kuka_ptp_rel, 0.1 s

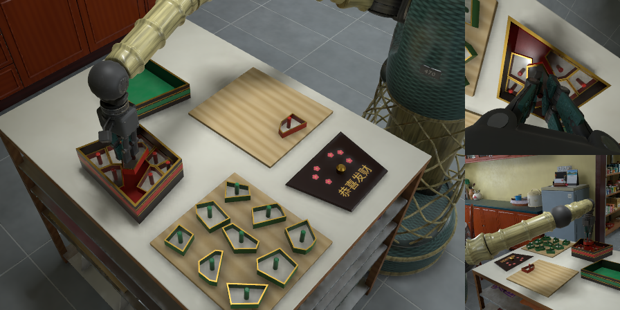R joints 111 43 58 58 -68 -85 4, 929 -505 134, -2 0 -100, 9 -100 0, 11. Torso joints 568. Base. Camera 1444 213 1049, -54 -40 -74, -60 80 0

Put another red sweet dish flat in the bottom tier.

PTP_REL {A1 0.00, A2 -0.05, A3 0.00, A4 -0.01, A5 0.02, A6 0.02, A7 0.03}
GRIP(0.0)
